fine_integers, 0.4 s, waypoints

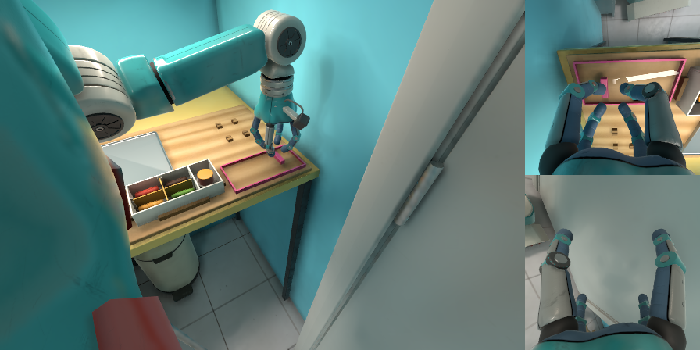R 189 -365 689, 73 16 -66, 38 -91 20, 126, tips 0 -73 123, 72 0 123, 0 72 123, -72 0 123. L 413 382 926, 0 0 -100, -83 -55 0, 31, tips 0 22 122, 21 0 122, 0 -22 122, -21 0 122. Base. Head 52 43. Camera 127 65 1237, 45 57 -68, 78 -62 0
18893,-36451,68902,27663,6763,12772,12610,0,-7256,12321,7237,0,12328,0,7242,12326,-7239,0,12327,41340,38183,92573,27668,-14866,86,3082,0,2243,12217,2135,0,12172,0,-2179,12167,-2135,0,12180,0,0,0,8989,7520

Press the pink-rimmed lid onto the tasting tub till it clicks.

18870,-36446,68910,27660,6764,12778,12610,0,-7253,12323,7235,0,12329,0,7235,12329,-7235,0,12329,42821,37863,91415,27917,-14521,140,3478,0,2434,12324,2411,0,12273,0,-2383,12274,-2410,0,12280,21,2,2,8975,7498
